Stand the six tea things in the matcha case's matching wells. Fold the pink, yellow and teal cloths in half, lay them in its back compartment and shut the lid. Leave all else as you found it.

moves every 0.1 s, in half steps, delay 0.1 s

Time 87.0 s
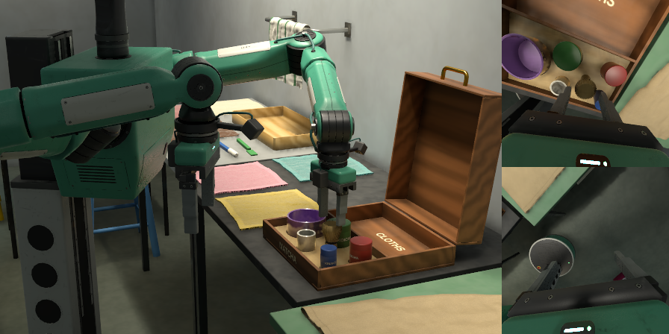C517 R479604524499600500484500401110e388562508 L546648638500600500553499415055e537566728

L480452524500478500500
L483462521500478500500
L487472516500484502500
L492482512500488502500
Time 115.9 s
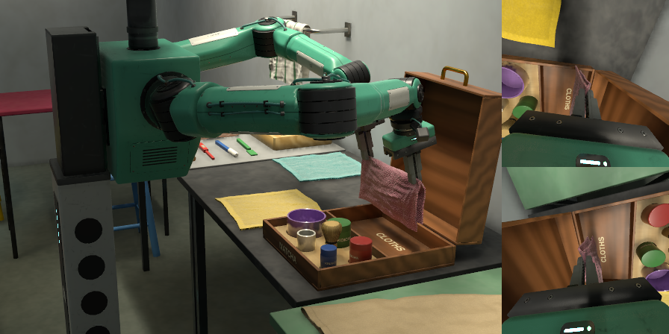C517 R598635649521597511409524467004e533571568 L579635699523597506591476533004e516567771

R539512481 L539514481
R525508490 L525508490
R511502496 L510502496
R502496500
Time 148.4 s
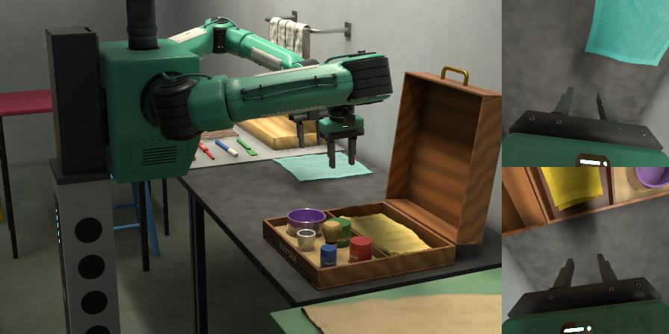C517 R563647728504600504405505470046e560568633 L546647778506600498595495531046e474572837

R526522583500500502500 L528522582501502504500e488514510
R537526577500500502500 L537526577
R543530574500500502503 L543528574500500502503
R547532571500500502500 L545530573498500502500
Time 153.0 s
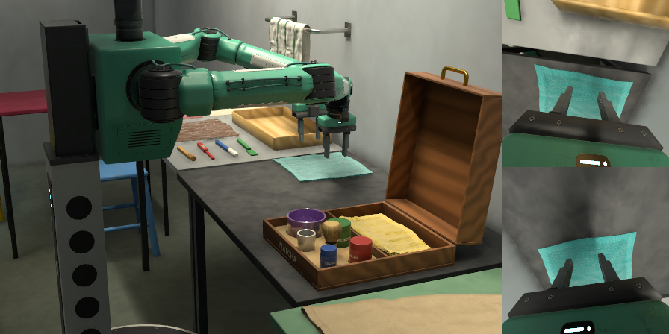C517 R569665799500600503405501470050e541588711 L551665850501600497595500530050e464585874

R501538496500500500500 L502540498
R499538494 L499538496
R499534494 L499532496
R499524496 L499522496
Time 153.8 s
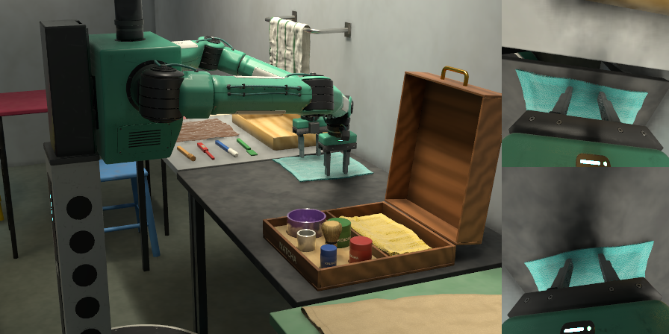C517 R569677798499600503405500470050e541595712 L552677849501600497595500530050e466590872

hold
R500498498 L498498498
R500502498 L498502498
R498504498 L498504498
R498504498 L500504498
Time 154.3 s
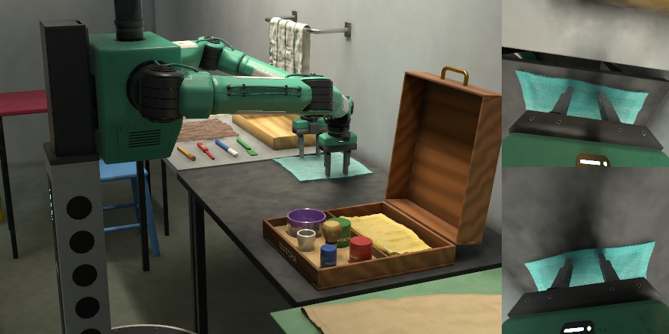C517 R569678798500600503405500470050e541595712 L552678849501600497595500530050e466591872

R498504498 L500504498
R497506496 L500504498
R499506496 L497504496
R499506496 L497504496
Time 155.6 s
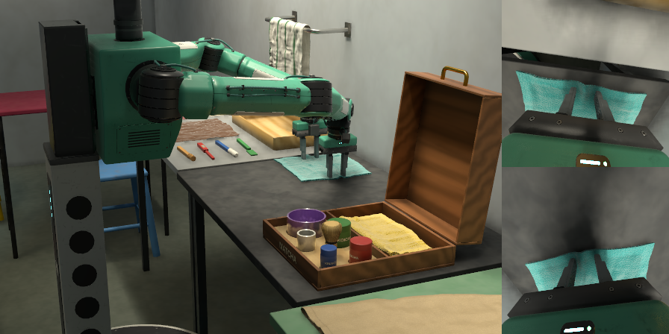C517 R569679798499600503405500470035e540596712 L552679849501600497595500530036e466592872

hold
R499506496500500500493 L500504498500500500492
hold
hold
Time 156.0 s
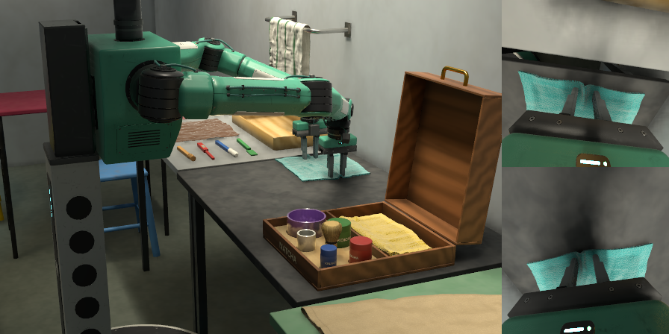C517 R569679798500600503405501469029e540596712 L552679849501600497595500530029e466592872

hold
R499504496500500500492 L498504498500500500493
hold
R500506498
hold
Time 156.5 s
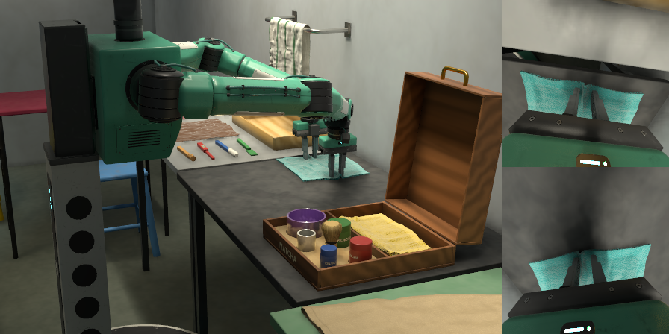C517 R569679798500600503405501469022e540596712 L552679849501600497595500530022e466592872

R499504496500500500493 L498504498500500500492
hold
hold
hold
R499506496500502500492 L498504498500500500493
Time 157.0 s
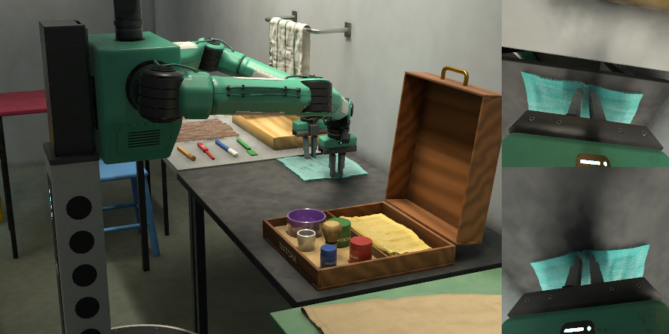C517 R569679798500600503405501469016e540596712 L552679849501600497595500530015e466592872

R499506496500502500492 L498504498500500500493
R497506496
hold
hold
R497504496
hold
R497506496
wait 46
R497492496 L500492498
R497478496 L500478498
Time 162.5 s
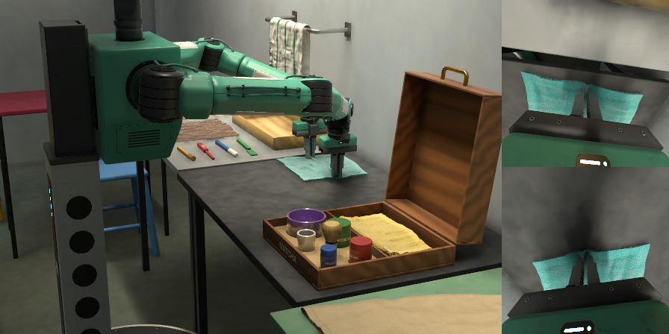C517 R569679798500600503405501470007e540595712 L552679849501600497595500531007e466592872

R497462496 L497460496500500500495
R497446496 L497446496
R497440496500498500495 L497440496
R498442498 L497440496
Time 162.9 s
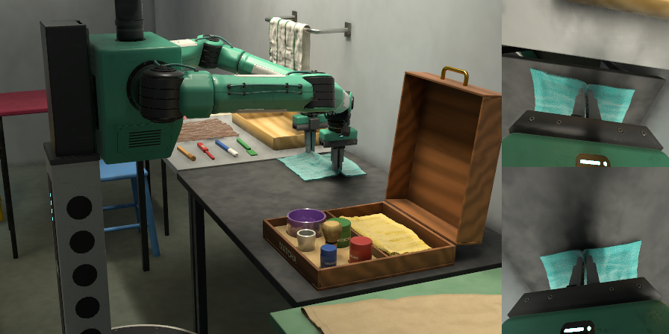C517 R569670798500600503405501470006e542590710 L552670849501600497595500530004e464587874

R500444498 L500442498
R500444498 L500442498
R499444496 L498442498
R498442498 L498442498
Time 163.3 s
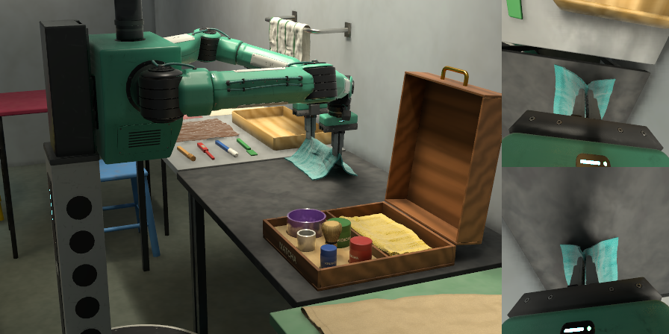C517 R569659798500600503405501469004e542584709 L552659849501600497595500530004e463582875

R498442498 L497442496502500500500
R497444496 L497444494
R495444495 L495444493502500498500e500470498
R488444492502498498500 L488444492
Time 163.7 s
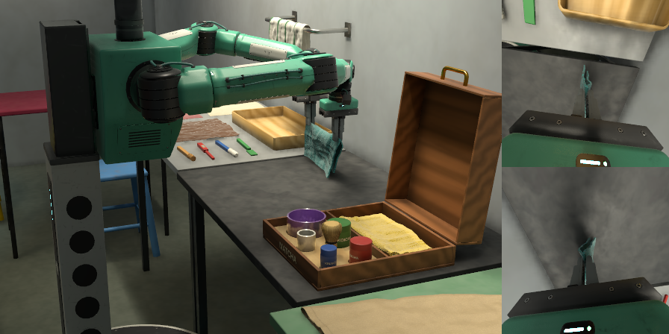C517 R569647798500600503405501470004e542577708 L552647849502600497595499530004e461576875

R482448487501498496500 L480446489502498498500
R475452482 L473452482501498496500
R468458481500498498500 L466460479501498496500
R464464478501498496500 L462464478502498498500
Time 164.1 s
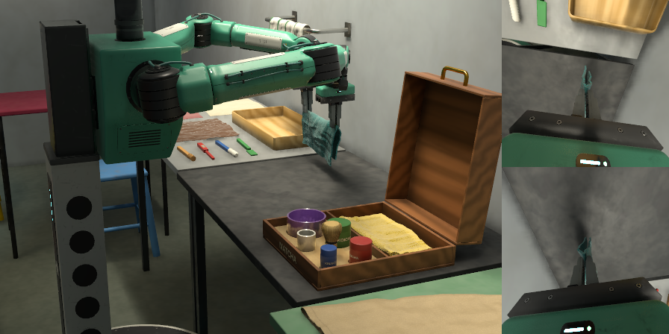C517 R565636796502600504405503469004e543570703 L547636846504600498595496531004e456570878

R461468474501498496500 L459470477502498498500
R459472473501498496500 L459472473501498496500
R461476474501496496500 L459476475503498493500
R466480477501496496500 L464480478
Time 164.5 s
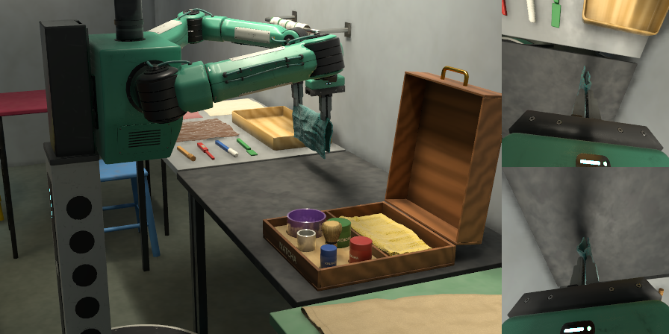C517 R557630791505600505406506467004e544565695 L539630842507600500594493533004e449568881

R473484484501498496500e499484484 L473484482501498496500
R482488487e498486490 L482490489
L491494493
hold
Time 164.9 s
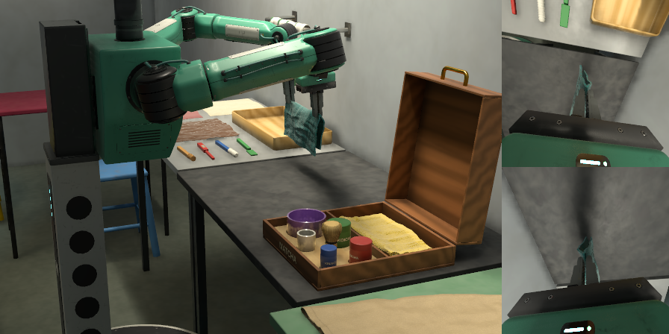C517 R552627788507600505406509466004e544562693 L534628839510600501594491533004e446567882

hold
hold
hold
hold
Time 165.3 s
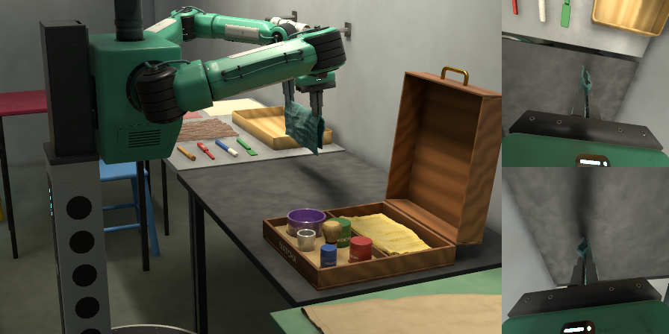C517 R552627788507600505406508466004e544562693 L534628839510600501594491533004e447567882

hold
hold
B500496496
B499486487
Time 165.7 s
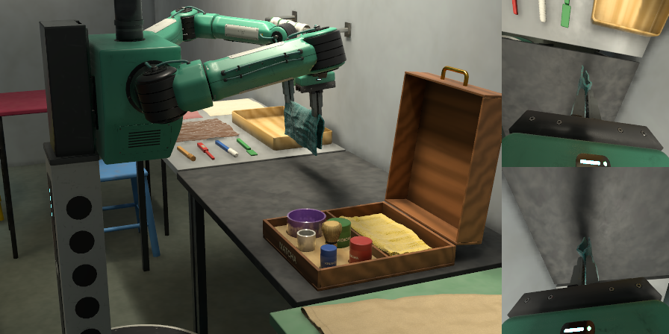C517 R552627788507600505406508466004e544562692 L534628839510600501594491533004e447567882

B497472475
B494459463
R502496486504500499500 B493448453
R498496490 B492442447
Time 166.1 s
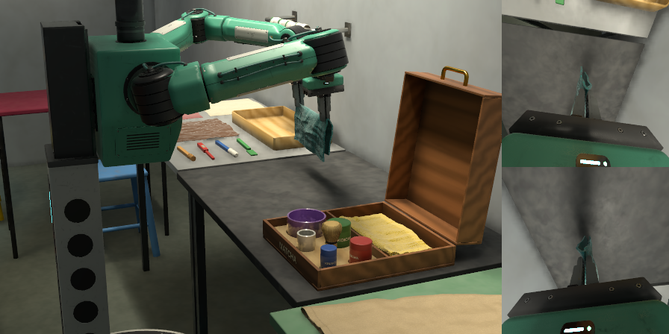C517 R560628763508600504404508474004e543562661 L546628815510600499596491525004e466567861

B491439444
B491440444
B492444448
B493452455
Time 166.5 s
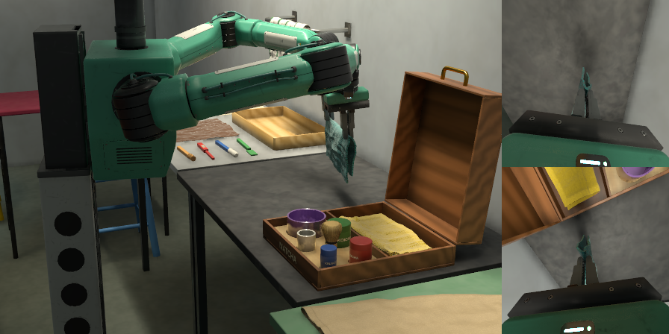C517 R568627706509600504401509492004e535562616 L564627760509600498599491508004e491567826

B495461463
B497474476
B499489489
hold
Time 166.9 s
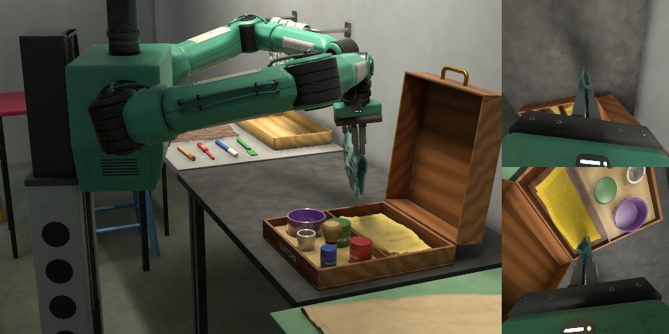C517 R569627682509600504400509499004e528562595 L568627736509600498600491500004e501567807

hold
R498498502498502500500
hold
hold
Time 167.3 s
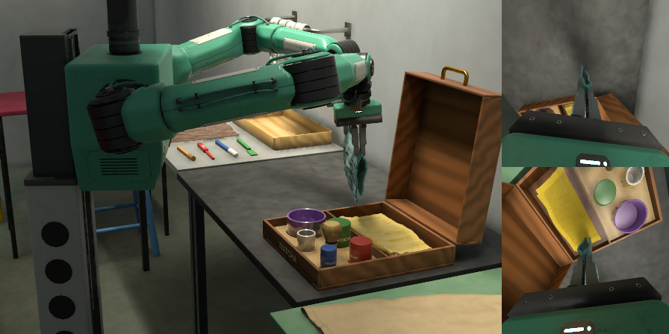C517 R569627684509600502400509500004e529562596 L569628738509600497600491500004e501567808

hold
hold
hold
hold
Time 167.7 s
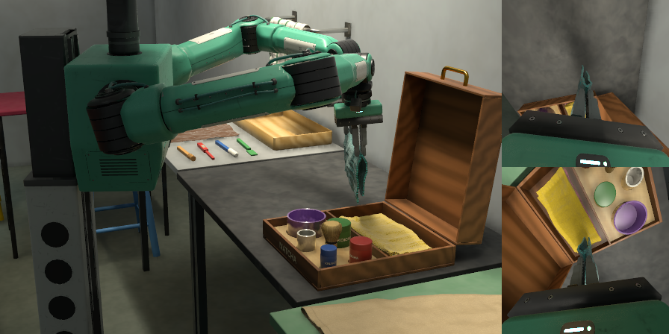C517 R569627683509600503400509500004e529562596 L569628737509600497600491500004e501567807

hold
R506498487500498498500 L500498486500498498500
R516500475502494498500 L503500473502494498500
R526502463501490496500 L507500458501490496500
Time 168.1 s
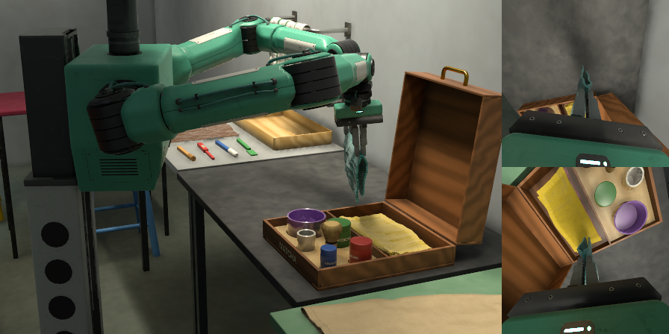C517 R570627682510600502400510498004e528562594 L569628736510599497599490502004e502567806

R531502454501488496500 L508502450501488496500
R532502452501488494500 L507502448501488494500
R534502452501488494500 L507502448501486494500
R535502453501486494500 L507502448501486494500
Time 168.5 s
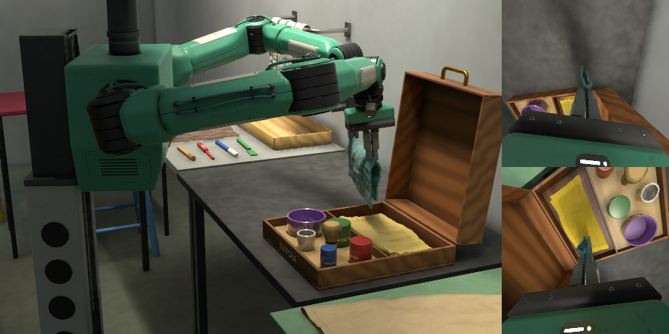C517 R577628673512599504401513489004e527564587 L571628726514599499599486510004e508566799

R534502452501486494500 L509502448501486494500
R534502452501486494500 L509502448501486494500
R535502453503486491500 L507500448499486494500e529492454
R535502453503486491500 L507500448499486494500
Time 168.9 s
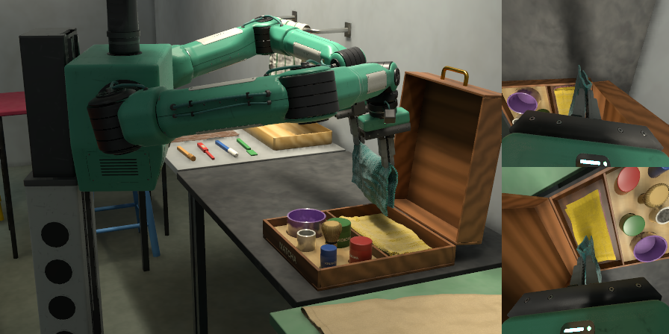C517 R585629663516599507404517479004e525567580 L573629714517598502596483521004e514565790

R533502454501486494500 L510502450501486494500
R535502453501488494500 L514506451501490494500
R537506457501492494500 L520506452501492494500
R538508459501492496500 L525508457501492496500
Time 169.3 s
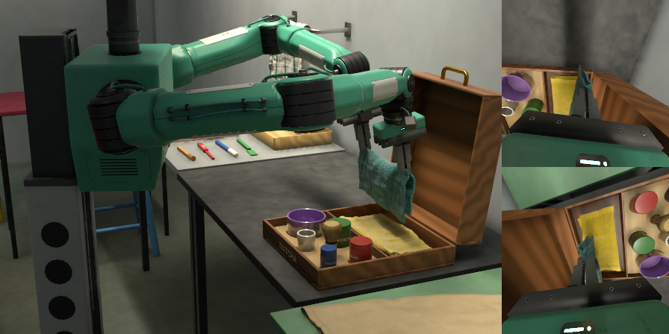C517 R592630653519598509407521471004e524569575 L577631704521598504594479528004e520564781

R539510465501492496500 L530510462501492496500
R539512469501494494500 L531512470501494494500
R534512472 L530512477
R525508480 L524508484
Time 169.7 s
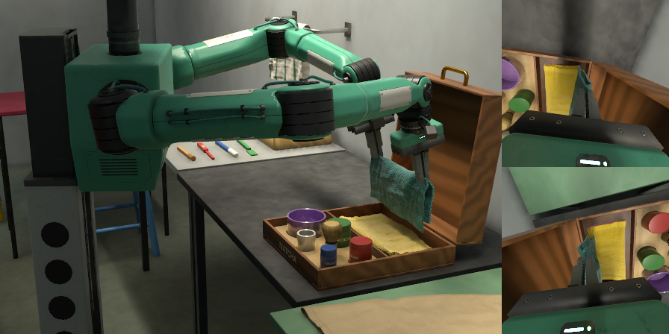C517 R601633646521597511409524467004e524573573 L583633696524597506591476532004e524566772

R516504487499500496500 L514504489500500498500
R507502495 L505500495
hold
hold
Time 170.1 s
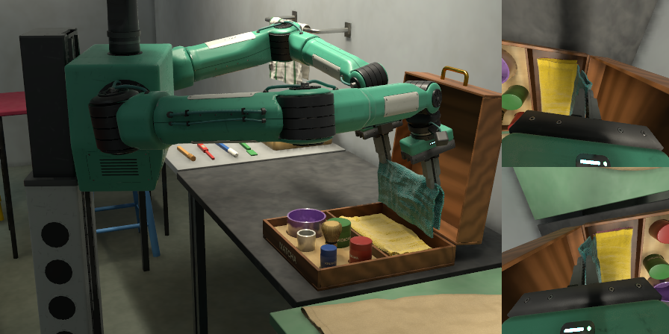C517 R605634643523597511409525467004e524573573 L586635694524597506591475532004e525567770

hold
hold
hold
hold
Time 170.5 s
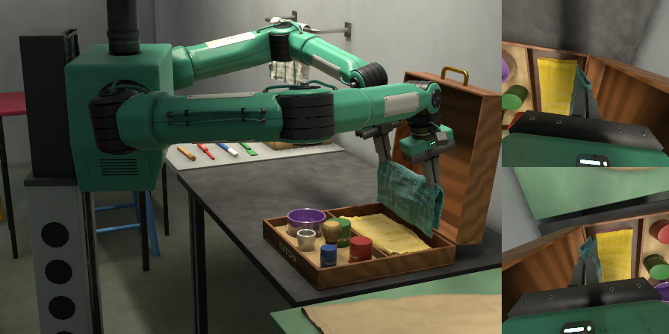C517 R605634643523597511409525467004e524573573 L586634694524597505591475532004e525567770

hold
hold
hold
hold
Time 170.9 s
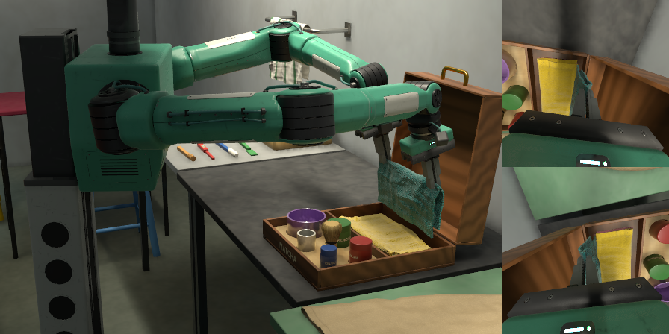C517 R605634643523597511409525467004e524573573 L586634694524597505591475532004e525567770

hold
R500504502 L500504502
R501512504 L501512504
R503520504500500500500 L503520506
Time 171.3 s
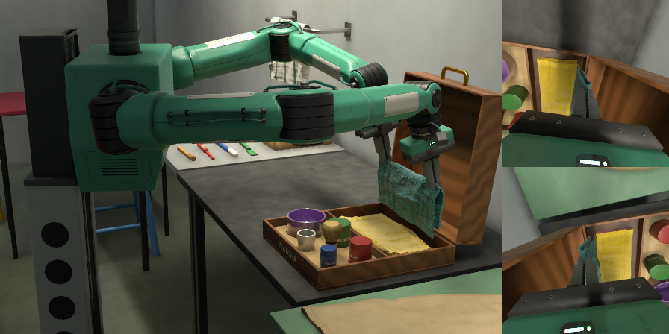C517 R605635643523597511409525467004e524574574 L587635694524597506591475532004e525568770

R503524506 L503524506
R501526506 L503526506
R499526504502498500500e503512508 L499526504500498498500
R492524499 L492526499
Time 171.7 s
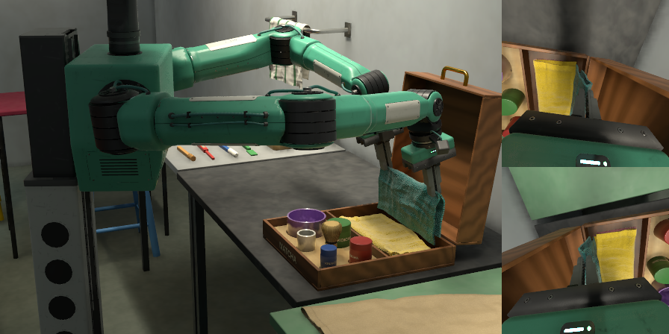C517 R606641644522597511409525467004e525577575 L588641695524597505591475532004e525571770

R485522496500500500500 L483524497e503508495
R479520494 L479520494
R476518492 L479518494500500500500
R476518492 L479520494500500502500
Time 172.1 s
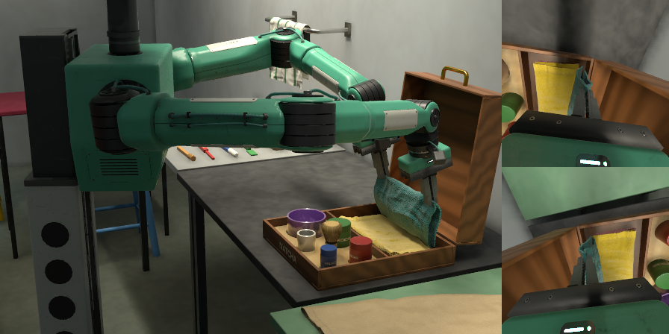C517 R603646643522597511409525468004e524578572 L585646694525597505591475533004e526572770

R479518494500500502500 L479518494
R479518494 L477518494
R476518492498498502500 L477518494
R476518492 L477518494498498502500
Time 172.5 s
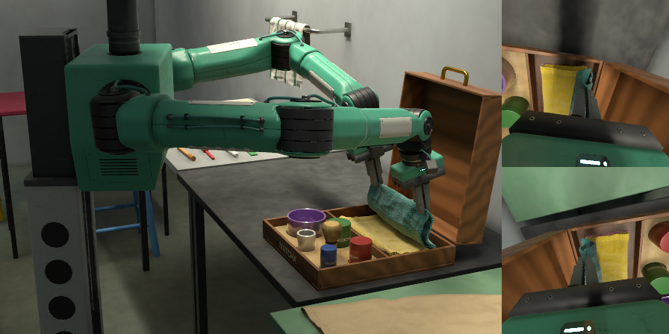C517 R598650642521597512408523468004e523579569 L580651693524597506591476533004e526574770

R479518494 L476518492
R479518494498500502500 L479518494498500502500
R479518494 L479518494
R477520494498500502500 L479518494498500502500
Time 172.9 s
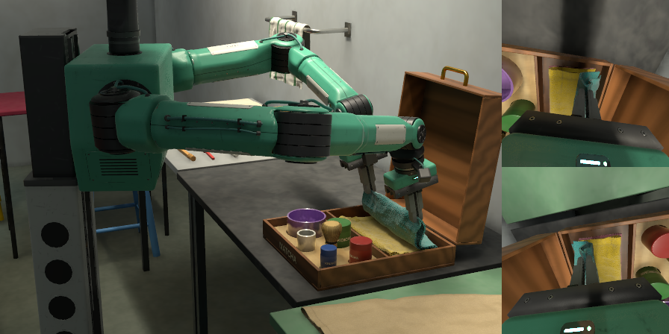C517 R594655640519598511408522467004e522581567 L576655691522597505592478533004e526576770

R479520494 L479520494
R479518494498498502500 L479520494499498504500
R479518494 L477520494
R479520494498500502500 L479520494
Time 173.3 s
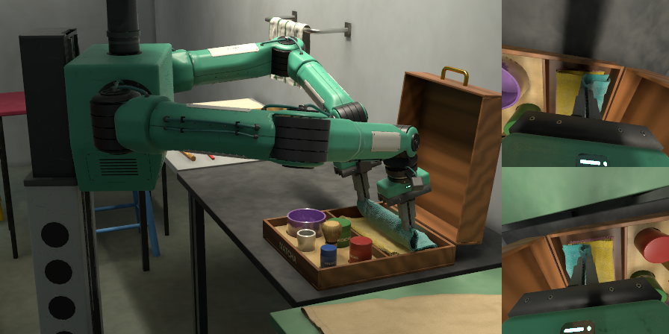C517 R589659639517598510408520467004e520582565 L572659690520598504592480534004e526579770

R479520494499500504500 L479520494498500502500
R479520494 L479520495499500504500
R479520494 L479520495
R479520494498498502500 L479522494498500502500
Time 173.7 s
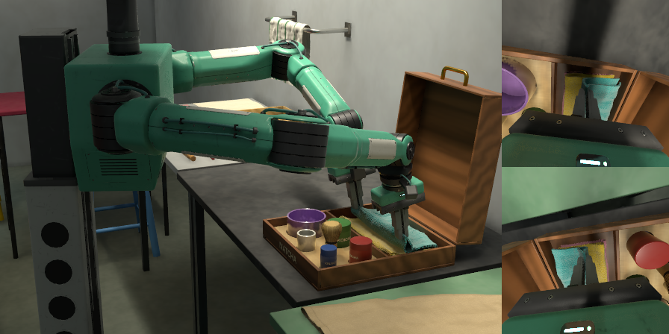C517 R585664637516598509407518467004e519584563 L567664688518598503593482533004e527581769

R479520494499500504500 L479520494498500502500
R481518493499500504500 L481518495
R483516495 L483516495499498504500
R485512496 L487512496
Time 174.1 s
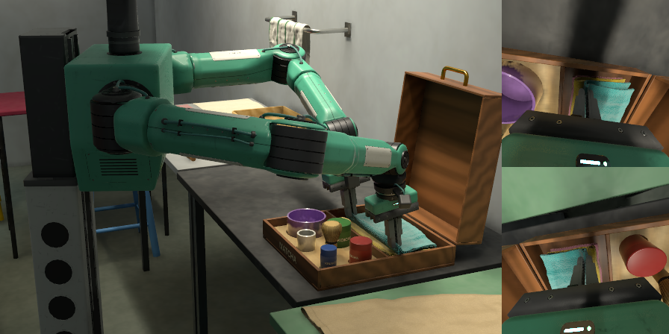C517 R582668636513599509407515467004e519586561 L564669687516599503593484533004e527584769

R489508498 L492508499
R494502499 L494502501
R496500501498500502500 L496500501
hold
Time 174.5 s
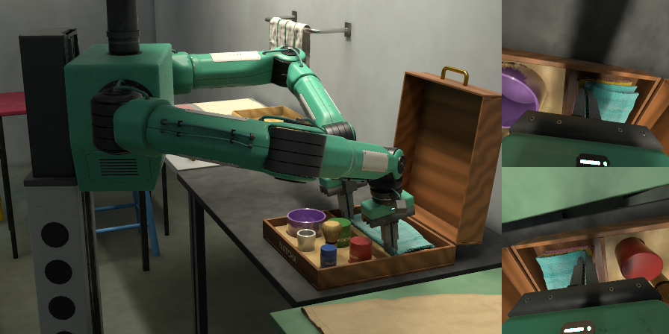C517 R580670635513599509407515467004e518587561 L562670686515599502593485534004e527585769

hold
hold
R498498500
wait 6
R498498500500500500514 L498498500500500500514
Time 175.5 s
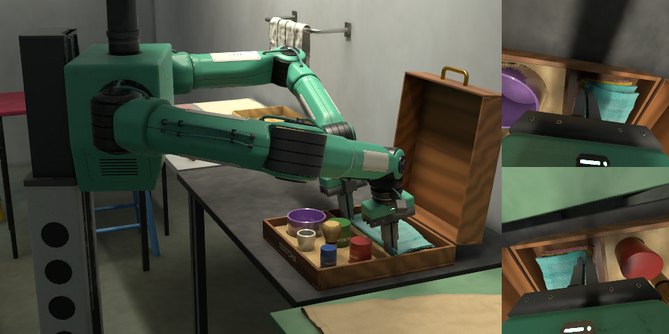C517 R580670635512599508407514467004e518587561 L562670686515599502593485534004e527585769

hold
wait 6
R498498502
hold
hold
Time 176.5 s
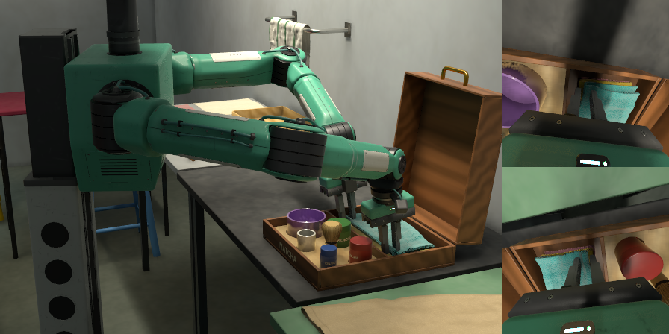C517 R580670636512599508407514467018e519587561 L562670686515599502593485534018e527585768

hold
R496494501 L498496502e502496498
R496486501e503488504 L498486502e502484498
R498472500e503474504 L498472500e502472498
R498460502e503466504 L496460501e502466498
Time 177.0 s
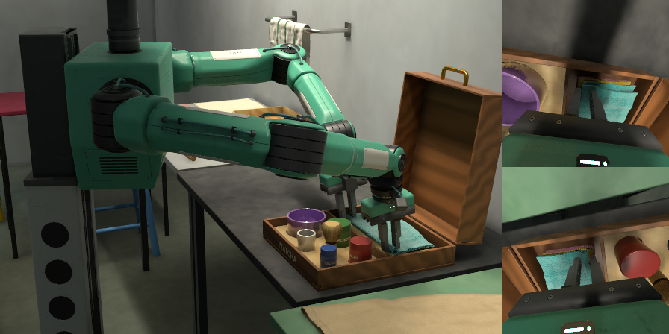C517 R580668635512599508407514467018e518584561 L562668686515599502593485534018e527581768

R498448502e503458504 L496450501e502458500
R498446500e502456502 L498446500e500456500
R498456500e502464502 L498456500e502464498
R498462500e503466504 L498462500e502466498
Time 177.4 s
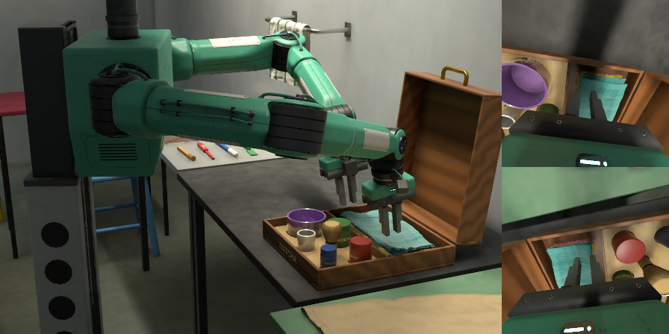C517 R580657636512599508407514467018e518574561 L562657686515599502593485534018e527572769

R498456500e503460504 L498458502e502462498
R498454500e503458504 L498454502e502458498
R498452500e503458504 L498454500e502458498
R498452502e503456504 L498452500e502458498
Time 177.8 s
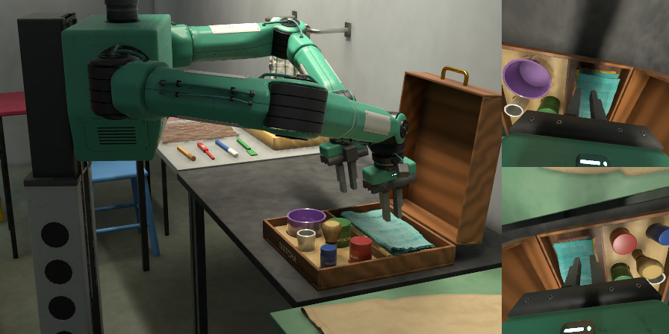C517 R580648635512599508407514467018e518565561 L562648686515599502593485534018e527562769

R498452502e503458504 L498452500e502458498
R498452500e503456504 L498452500e502456498
R498454500e503456504 L498454500e502456498
R496456501e503458504 L498456500e502458498
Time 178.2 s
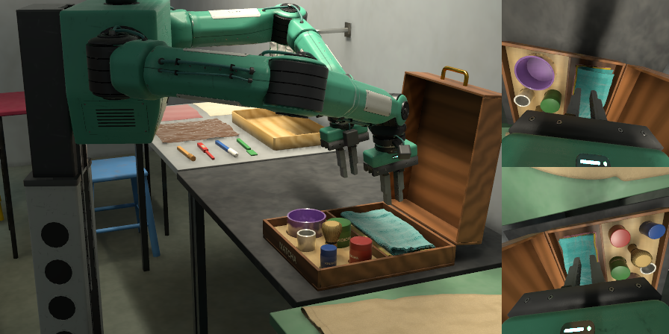C517 R580638635512599508407514467018e518555561 L562638686515599502593485534018e527552768

R496462503e503462506 L498462502e501462496
R498474500e503474506 L496476503e501476496
hold
L498496500
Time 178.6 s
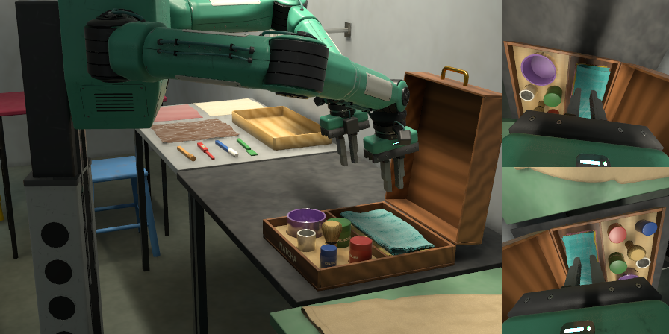C517 R580633636512599508407514467018e519549561 L562633686515599502593485534018e527546768

hold
hold
hold
R499476504500500498500 L489496516500508502505
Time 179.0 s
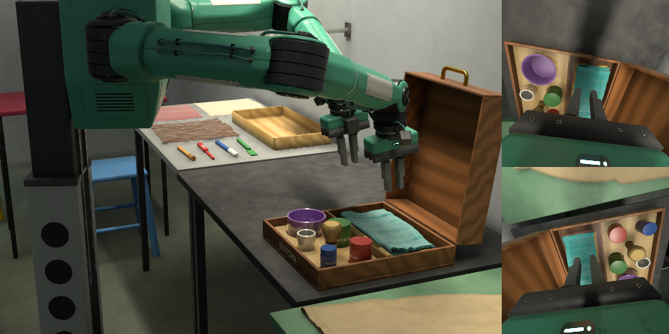C517 R580633635512599508407514467018e519549561 L562633686515599502593485534018e527546768

R502454510501500496503 L479494532501518504514
R505428515501500494500 L470490550501526504500
R507414517501500492503 L465488559501532506509
R509406519501500492500 L462488565501536506500
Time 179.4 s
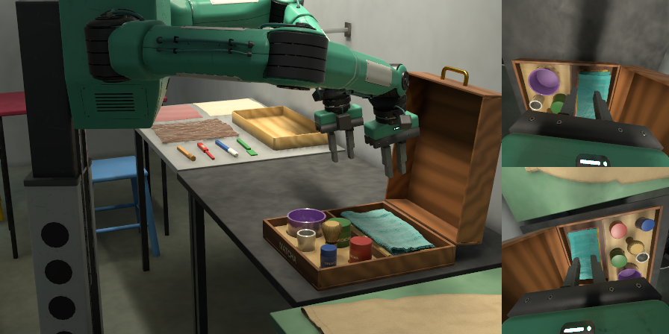C517 R581620638517598509407519467024e518543561 L557632695512599501598488517041e523545778

R507408517501500492500 L462488565501536506509
R509408517501500492500e502456510 L462488563503536508500
R509408517501500492505 L462488563503536508509
R509408519501500492500 L462488563501534508500
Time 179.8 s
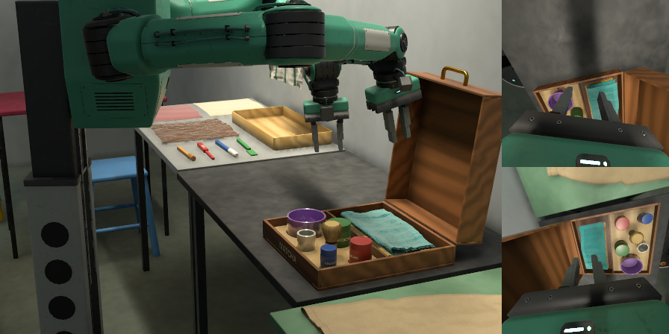C517 R584600641523597509409524467029e518534561 L549629709507600500599493490059e516542791

R509410519501500492500 L462490563501534506510
R515410526503500491500 L463488557503536504500e463488547
R520416533503500491500 L464488551503536504508e465486543
R526424544503500491500 L463490547503536504500e466490538
